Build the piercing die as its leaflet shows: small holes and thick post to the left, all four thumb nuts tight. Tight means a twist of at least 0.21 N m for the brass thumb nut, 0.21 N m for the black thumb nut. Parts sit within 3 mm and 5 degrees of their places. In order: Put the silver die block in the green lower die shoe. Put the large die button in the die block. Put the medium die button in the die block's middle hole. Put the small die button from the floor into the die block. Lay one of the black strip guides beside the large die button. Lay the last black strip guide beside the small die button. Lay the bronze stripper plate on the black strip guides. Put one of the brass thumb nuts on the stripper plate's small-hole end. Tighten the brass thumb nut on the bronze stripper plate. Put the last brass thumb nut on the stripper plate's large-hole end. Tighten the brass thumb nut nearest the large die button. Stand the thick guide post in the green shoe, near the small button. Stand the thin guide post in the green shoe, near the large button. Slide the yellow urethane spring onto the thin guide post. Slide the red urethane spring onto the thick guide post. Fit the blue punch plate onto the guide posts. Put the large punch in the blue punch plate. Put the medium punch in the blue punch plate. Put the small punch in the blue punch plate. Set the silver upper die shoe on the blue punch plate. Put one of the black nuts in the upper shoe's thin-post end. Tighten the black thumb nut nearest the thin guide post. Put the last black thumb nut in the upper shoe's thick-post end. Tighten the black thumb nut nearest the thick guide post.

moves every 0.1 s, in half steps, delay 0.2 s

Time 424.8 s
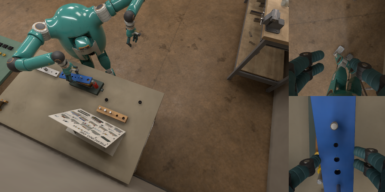C567 R372743395498600500472499404050t500466645i512533646m488533646e299696388 L477733465500600501447501415041t500530646i512471647m488471647e495678537

R503506503
hold
hold
hold
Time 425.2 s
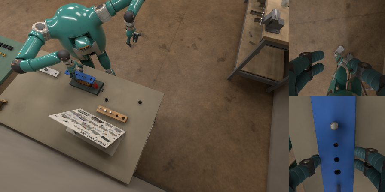C567 R375747400498600501462500408050t500466645i512533646m488533646e303698388 L477733465500600501447501415041t500530646i512471647m488471647e495679537

R502500501500498500500
R504504501499498502500
R502506501
R500506500
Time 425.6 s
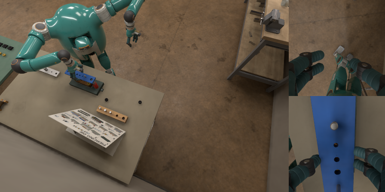C567 R375747400499600501462500407050t500466645i512533646m488533646e303699388 L477733465500600501447501415041t500530646i512471647m488471647e495678537

R500508500
R500508500
R500508500
R500506500
